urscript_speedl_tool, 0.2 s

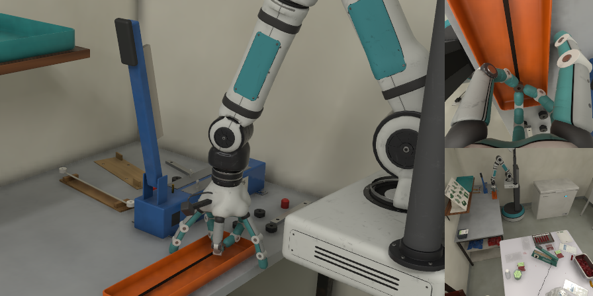R 29 679 1326, -3 100 5, 18 -4 98, 16, tips 0 -15 133, 89 -29 145, 10 13 133, -10 14 133, -89 -29 145. Base. Camera 1498, 2 33 94, 100 -5 0

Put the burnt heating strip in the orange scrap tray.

speedl(in_tool([0.000, 0.000, 0.000, 0.00, 0.00, 0.00]), a=5)
rq_move(210)
set_thumb([0.000, -0.036, -0.002])
set_index([0.035, -0.010, -0.018])
set_middle([0.017, 0.025, -0.001])
set_ring([-0.017, 0.025, 0.003])
set_little([-0.040, -0.011, -0.022])
set_base([0.000, 0.000, 0.00])
